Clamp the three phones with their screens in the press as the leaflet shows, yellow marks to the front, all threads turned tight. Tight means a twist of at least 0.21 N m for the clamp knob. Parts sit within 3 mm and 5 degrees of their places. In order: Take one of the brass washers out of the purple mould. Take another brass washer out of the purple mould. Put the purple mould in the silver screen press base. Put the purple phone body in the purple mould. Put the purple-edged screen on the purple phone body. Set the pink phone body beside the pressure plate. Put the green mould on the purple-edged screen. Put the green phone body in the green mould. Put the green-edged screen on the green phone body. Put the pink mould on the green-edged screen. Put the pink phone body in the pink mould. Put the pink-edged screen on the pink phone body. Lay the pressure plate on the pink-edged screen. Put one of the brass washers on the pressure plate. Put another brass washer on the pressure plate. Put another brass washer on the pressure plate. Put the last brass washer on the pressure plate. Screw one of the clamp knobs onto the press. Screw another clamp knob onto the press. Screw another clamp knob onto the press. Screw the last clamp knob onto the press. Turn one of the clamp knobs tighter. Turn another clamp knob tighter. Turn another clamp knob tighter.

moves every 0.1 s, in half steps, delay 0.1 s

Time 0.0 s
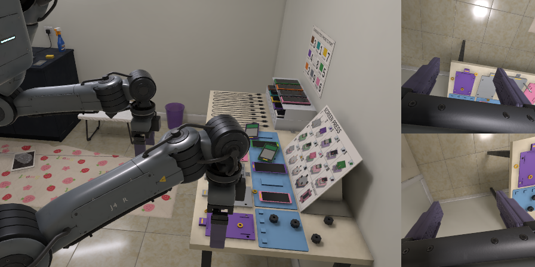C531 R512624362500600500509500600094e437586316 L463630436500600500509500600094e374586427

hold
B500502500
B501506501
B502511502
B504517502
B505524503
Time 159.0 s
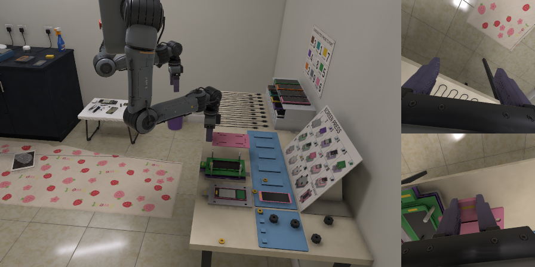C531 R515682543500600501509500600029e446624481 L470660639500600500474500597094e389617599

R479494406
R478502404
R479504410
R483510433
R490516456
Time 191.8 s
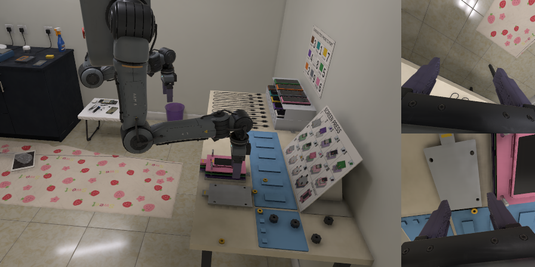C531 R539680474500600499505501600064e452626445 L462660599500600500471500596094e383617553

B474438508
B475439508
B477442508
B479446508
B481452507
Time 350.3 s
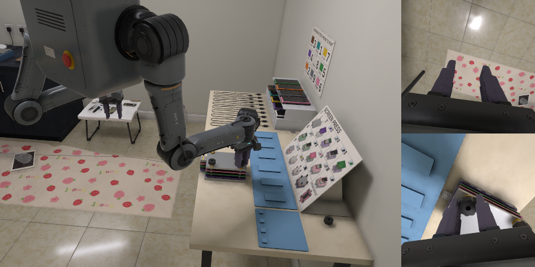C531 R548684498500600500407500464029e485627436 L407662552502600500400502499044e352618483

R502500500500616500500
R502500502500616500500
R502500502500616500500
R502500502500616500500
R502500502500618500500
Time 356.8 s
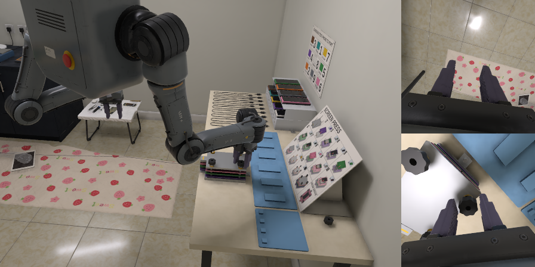C531 R548685498500600500577500437040e491625442 L408662552502600500400502499044e352618483

R500500500500500500482
hold
hold
hold
hold
hold
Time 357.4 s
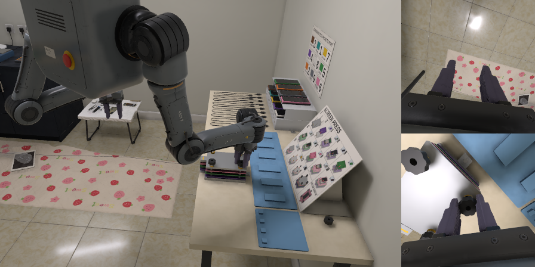C531 R548685498500600500577500437029e491625442 L408662552502600500400502499044e352618483

R500500500500508500500
R500500500500550500500
R500500500500594500504
R500500500500612500500
R500500500500616500500
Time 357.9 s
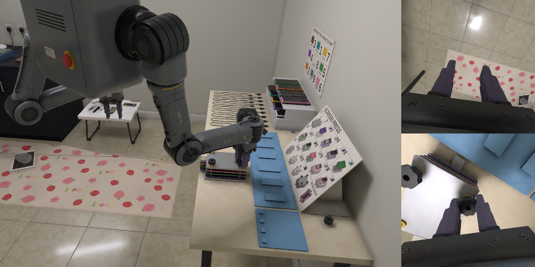C531 R548685498500600500549500413029e490626440 L408662552502600500400502499044e352618483

R500500500500616500500
R500500500500616500500
R500500502500616500500
R500500502500616500500
R500500502500614500500
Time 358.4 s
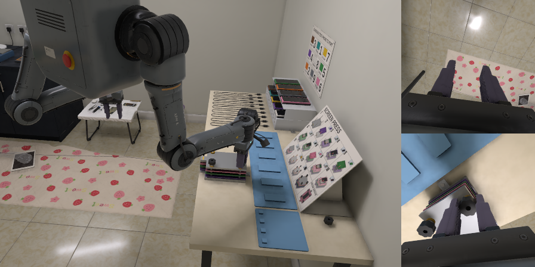C531 R548685498500600500435500424029e485627435 L408662552502600500400502499044e352618483

R500500502500614500500
R502500502500616500500
R501500504500616500500
R501500504500616500500
R501500504500614500500
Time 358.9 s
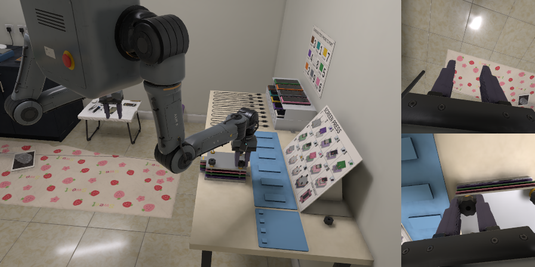C531 R548685498500600500403500523029e485627433 L407662552502600500400502499044e352618483

R504500503500614500500
R504500503500616500500
R504500503500616500500
R504500503500616500500
R504500503500616500500
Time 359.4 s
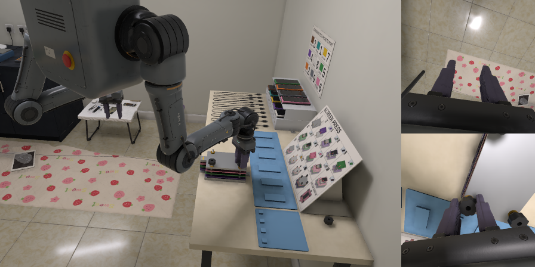C531 R547685498500600500477500597029e487627434 L407662552502600500400502499044e352618483

R504500501500614500500
R504500501500614500500e520494524
R504500501500616500500
R504500501500616500500
R504500499500616500500e513494520
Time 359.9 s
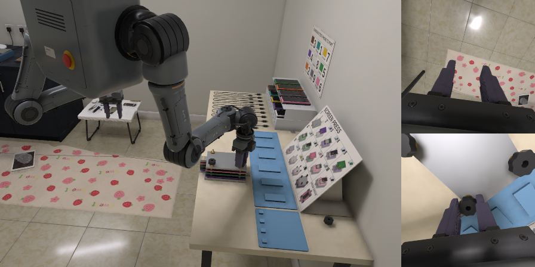C531 R547685498500600500569500572029e491626438 L407662552502600500400502499044e352618483

R504500499500616500500e505498509
R502500498500616500500e502500502
R502500498500614500500e502500502
R502500498500614500500e500500500
R502500498500616500500e500500498
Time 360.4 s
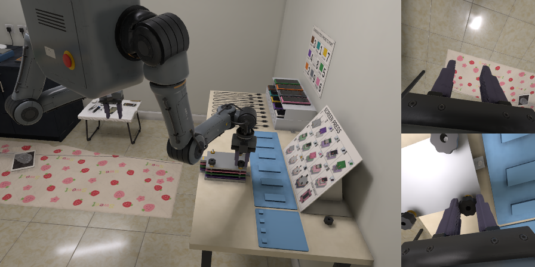C531 R548685498500600500592500461029e492625441 L408662552502600500400502499044e352618483

R500500498500616500500e502498500
R500500498500616500500e505496507
R500500500500608502500e505496507
R500500500500568502500
R500500500500524500500
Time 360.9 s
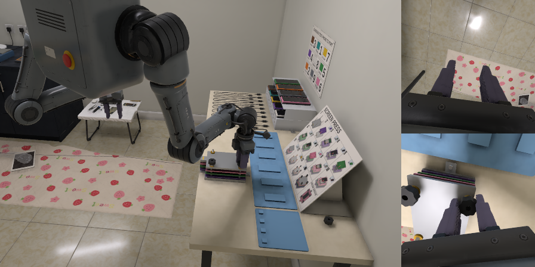C531 R548685498500600500514500401029e493625442 L408662552502600500400502499044e352618483

hold
hold
R500500500500500500511
hold
hold
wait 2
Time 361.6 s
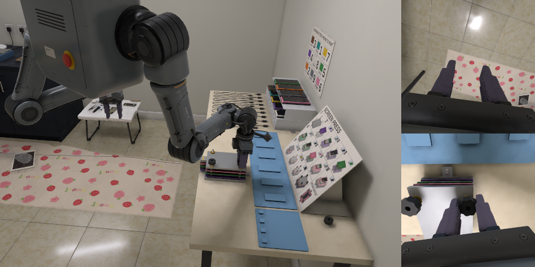C531 R548685498500600500509500400039e493625442 L408662552502600500400502499044e352618483

hold
R500500500500472500500
R500500500500426500500
R500500500500396500500
R500500500500386500500
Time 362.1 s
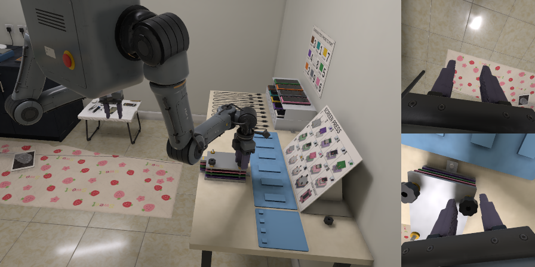C531 R548685498500600500554500416040e492626439 L408662552502600500400502499044e352618483

R500500500500384500500
R500500500502384500500
R500500500502384500500
R500500500500386500500
R500500500500386500500
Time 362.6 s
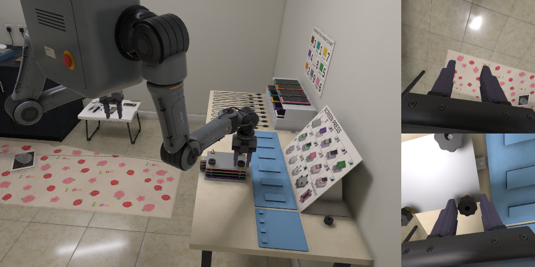C531 R548685498500600499599500511040e488627435 L408662552502600500400502499044e352618483

R500500500502386500500
R498500500502384500500
R498500500502384500500
R500500500500386500500
R502500500500386500500
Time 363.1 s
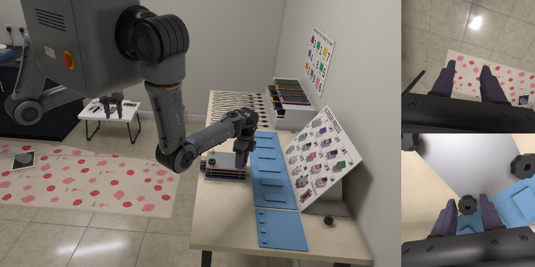C531 R548685498500600500535500594040e485627433 L408662552502600500400502499044e352618483

R502500500500384500500
R500500500500384500500
R498500500500386500500
R500500500500386502500
R500500500500384502500
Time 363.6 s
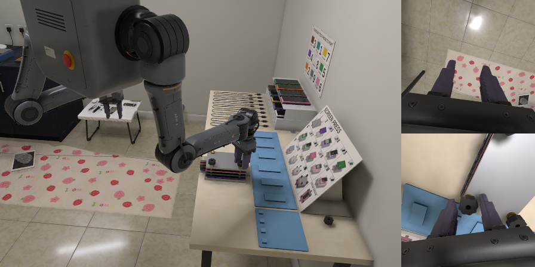C531 R548685498500600500432500574040e485627435 L408662552502600500400502499044e352618483

R500500502500384500500e511496518
R500500500500386500500
R502498500500386500500
R500500500500386500500
R500500500500386502500
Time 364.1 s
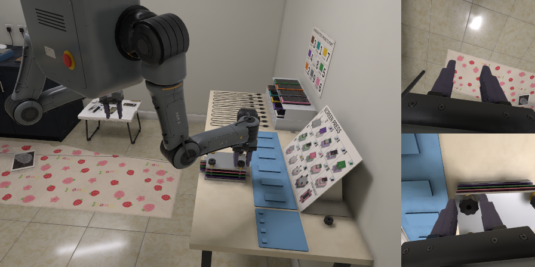C531 R548685498500600500404500473040e489626439 L408662552502600500400502499044e352618483

R500500500500384502500
R500500502500384500500e512496512
R500500500500386500500e504498501
R498500498500386500500e500498500
R500500500500384500500e500500500
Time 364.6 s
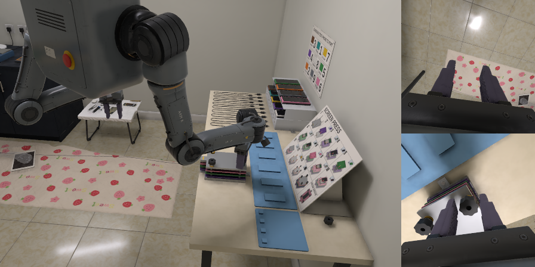C531 R548685498500600500481500402040e492625441 L408662552502600500400502499044e352618483

R502500500500384500500e500500500
R500500500500384500500e500500502
R500500500500384500500e500500500
R500500500500410500500
R500500500500458500500e498500500
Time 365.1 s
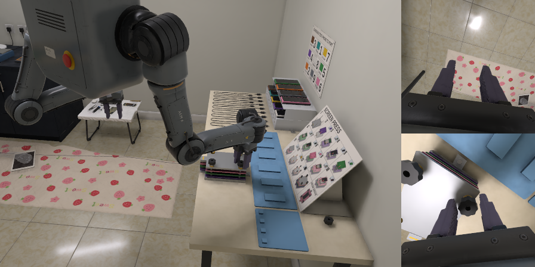C531 R548685498500600500574500433040e492625442 L408662552502600500400502499044e352618483

hold
hold
hold
R500500500500500500482
hold
hold
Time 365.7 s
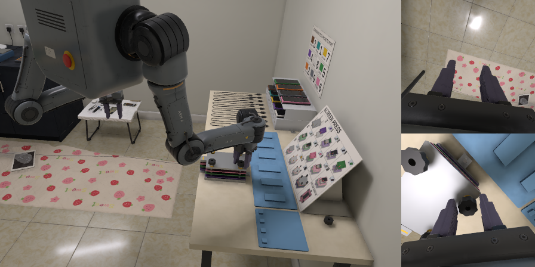C531 R548685498500600500577500436040e491625441 L408662552502600500400502499044e352619483

hold
hold
hold
R500500500500526500500
R500500500500574500504
R500500500500606500500
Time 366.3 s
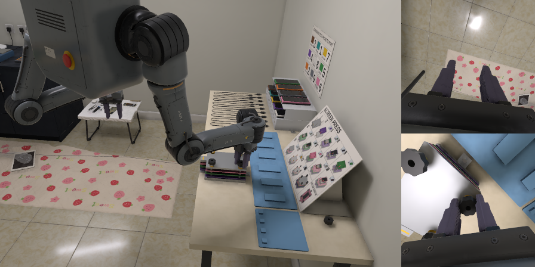C531 R548685498500600500566500425029e490626440 L408662552502600500400502499044e352619483

R500500500500614500500
R500500500500616500500
R500500500500616500500
R500500502500616500500
R500500502500616500500
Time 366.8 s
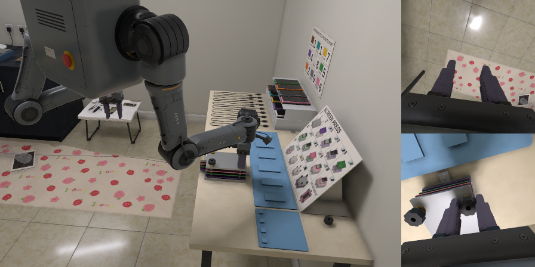C531 R548685498500600500464500407029e486627436 L408662552502600500400502499044e352619483

R500500502500616500500
R502500502500614500500
R502500502500614500500
R502500502500616500500
R502500502500616500500
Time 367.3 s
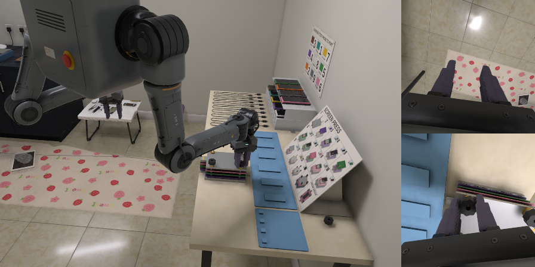C531 R548685498500600500400500490029e484627433 L407662552502600500400502499044e352619483

R502500502500614500500
R502500502500614500500
R504500503500616500500
R504500503500616500500
R504500503500616500500
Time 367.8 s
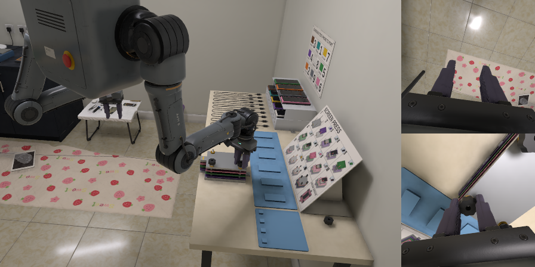C531 R547685498500600500447500585029e486627433 L407662552502600500400502499044e352619483

R504500503500616500500
R504500503500614500500
R504500501500614500500
R504500501500616500500
R504500501500616500500
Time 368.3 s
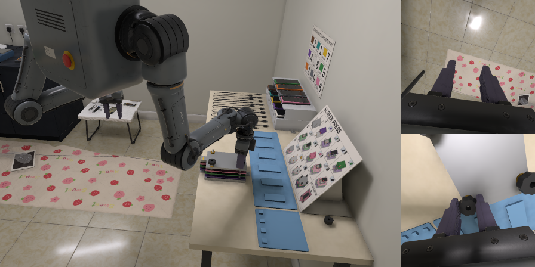C531 R547685498500600500551500586029e490626437 L407662552502600500400502499044e352619483

R504500501500616500500
R504500501500616500500
R502500500500614500500e504496513
R502500500500614500500e498498502
R502500500500616500500e500500500
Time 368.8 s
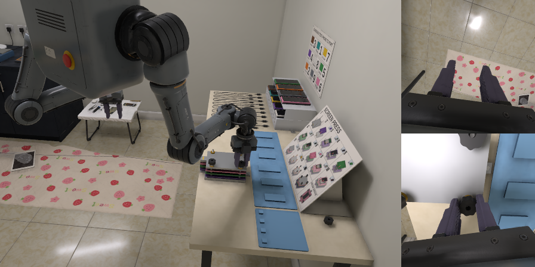C531 R548685498500600500600500493029e492625441 L408662552502600500400502499044e352618483

R502500500500616500500e500500498
R502500500500616500500e500500500
R500500500500616500500e501498504
R500500500500616500500e505496507
R500500500500590500500
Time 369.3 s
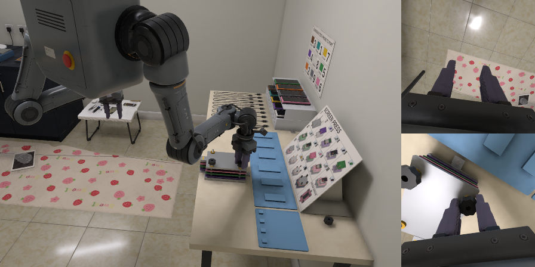C531 R548685498500600500538500408029e492625442 L408662552502600500400502499044e352618483

R500500500500542500500
R500500500500510500500
hold
hold
R500500500500500500513
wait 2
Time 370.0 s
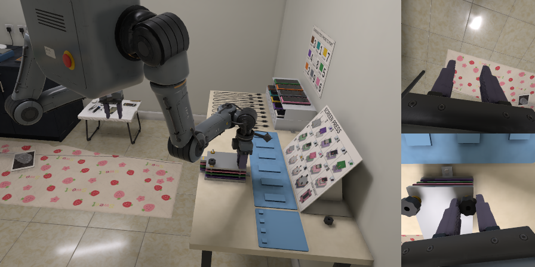C531 R548685498500600500509500400029e493625443 L408662552502600500400502499044e352618483

hold
hold
hold
R500494500500490500500
R500484500500476500500
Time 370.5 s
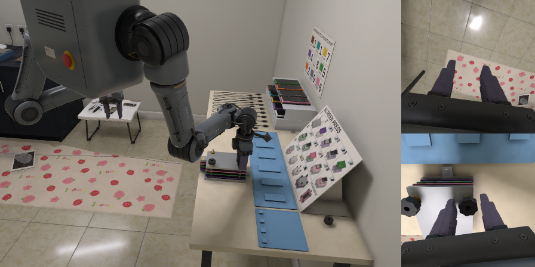C531 R548685498500600500510500401042e493625442 L408662552502600500400502499044e352618483

R502474500500460500500e520500465
R500468500500446500500
R498470498500444500500
R500476500500454500500
R502484500500470500500
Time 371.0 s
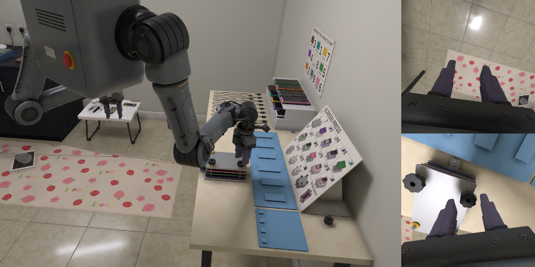C531 R548678498500600500550500414042e499625434 L408662552502600500400502499044e352618483

R500494500
hold
hold
hold
R510486485500492500540
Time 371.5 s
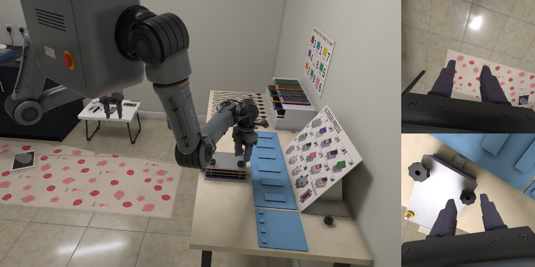C531 R548677498500600500558500418042e499625433 L408662552502600500400502499044e352618483

R522472467500482500540
R543476438498468500540
R556488416498456500540
R560496404500452500540
R562498405500450498540
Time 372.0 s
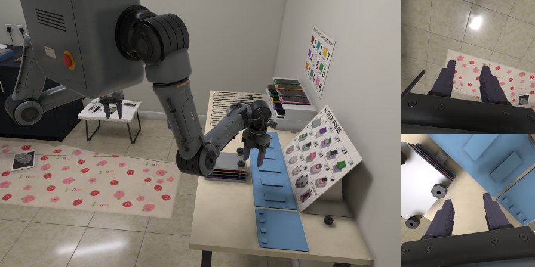C531 R560672480501600500581499441065e499625423 L408662552502600500400502499044e352618483

R564498405498450498528
R564500405498450498500
R564500405498450498500
R562500405498448498500
R564500407498446498500
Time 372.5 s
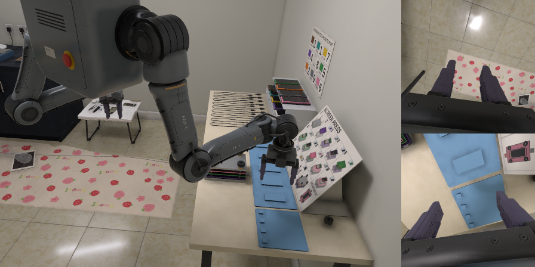C531 R577672454502600500599498486093e496626422 L408662552502600500400502499044e352618483

R569500410501442496500
R580500422501428496500
R588500435501414496500
R596498455501402496500
R596498473501396496500
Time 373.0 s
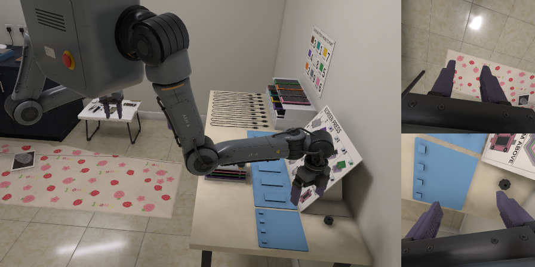C531 R599672434504600503582495556093e508622429 L408662552502600500400502499044e352618483

R593498487503396496500
R588498496505400497500
R573498502503416496500
R552498502503438496500
R526498502502466498500
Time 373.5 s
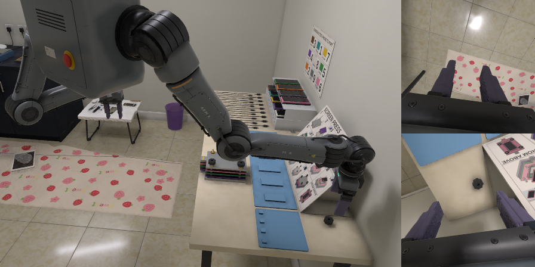C531 R620672433501600509514491599093e529610430 L408662552502600500400502499044e352618483

hold
R502500500
hold
hold
hold
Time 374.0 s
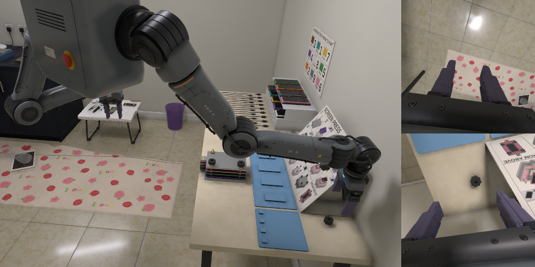C531 R621672433501600509509491599093e531609430 L408662552502600500400502499044e352618483

R500510500e500510498 L500510500e500510500
R500526500e500526498 L500526500e500526500
R498540500e500538498 L500540500e500538498
R498548500e500540498 L500548500e503542496
R500550500e500540500 L500550500e503540496
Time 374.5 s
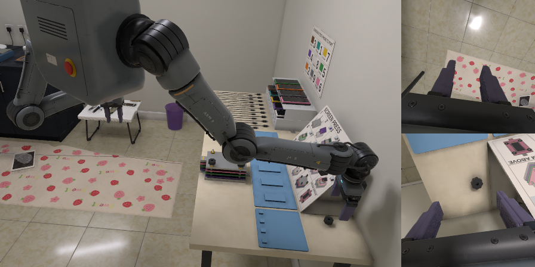C531 R621679433501600509509491599093e531614429 L408669552502600500400502499044e352623483

R502544500e500540500 L500544500e500540498
R502538502e500540500 L500538500e500540500
R500530500e498542502 L500530500e495540503
Re498530502 Le495528505
hold
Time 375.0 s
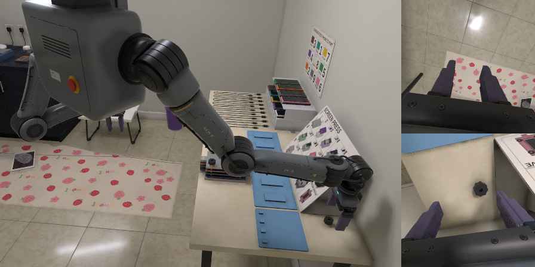C531 R621689433501600509509491599093e531625429 L408680552502600500400502499044e352635482

L500500500
hold
hold
R499520504
R501538506
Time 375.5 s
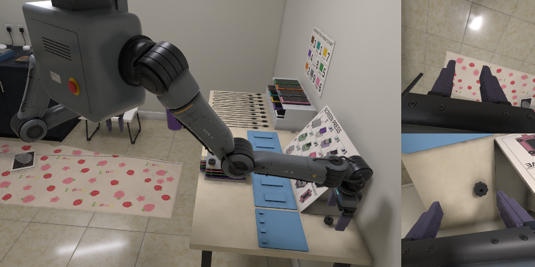C531 R621691433501600509509491599093e531627429 L408679552502600500400502499044e352636483

R501544506
R501544504
R502540502502498498500
R500534500
R500524500500500500500
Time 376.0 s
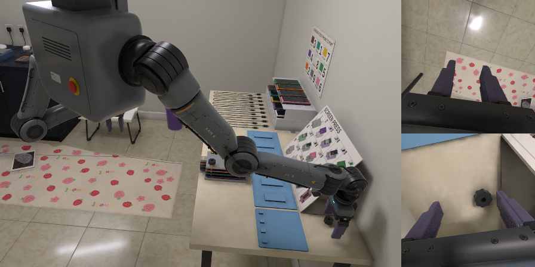C531 R621702434501599510508490599093e533625428 L408679552502600500400502499044e352636483

R500516502
R502508500
hold
R500500500
hold
hold
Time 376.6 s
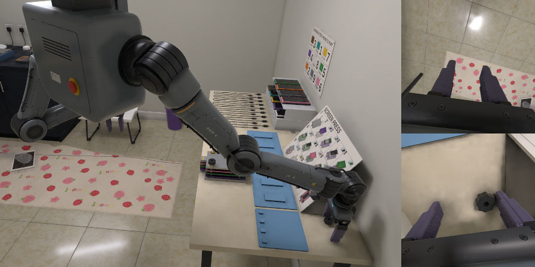C531 R621704434501600510509490599093e534624428 L408679552502600500400502499044e352636483

hold
R500500490494496499460
R497500479490490500460
R498500475488488502460
R498500477488488500500
R498500486492490501464
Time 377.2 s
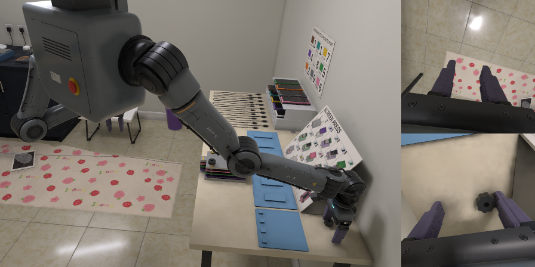C531 R621704430500600502502498600074e534624426 L408680552502600500400502499044e352636483

R499502496496494501500
R501500504498492500500
R503498509500490500500
R501500506
hold
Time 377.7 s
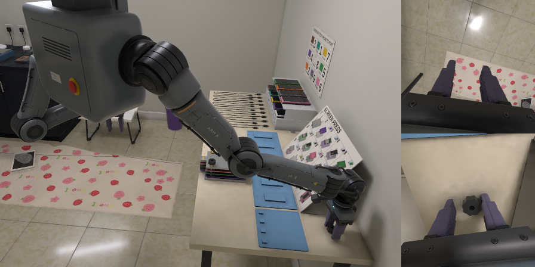C531 R621704430500600499493501600045e535623426 L408679552502600500400502499044e352636483

R500500500
hold
hold
hold
R500500500500500500477
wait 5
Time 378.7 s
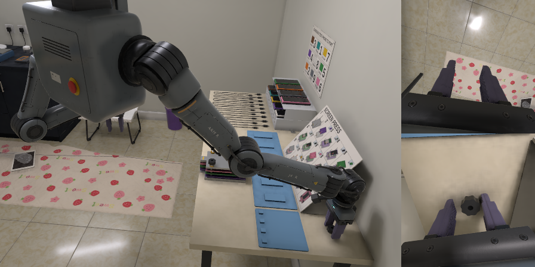C531 R621704430500600499493501600031e535623426 L408680552502600500400502499044e352636483

hold
hold
R498498500
R490486498500496500500
R481472495500494500500
R467462491500492500500
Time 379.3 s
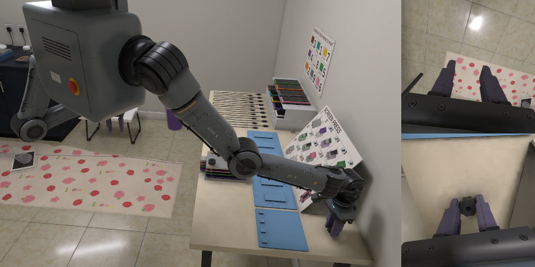C531 R620702430500600499491501600029e531626425 L408680552502600500400502499044e352636483

R460460487500490500500
R471476491
hold
R500498500
hold
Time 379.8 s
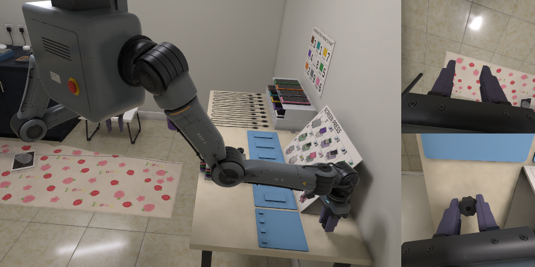C531 R613695428500600499487501599029e524632425 L408680552502600500400502499044e352636483

hold
R500502500500498500500
hold
R502494500 L500496500
R500482500e500482502 L500482500e500482502
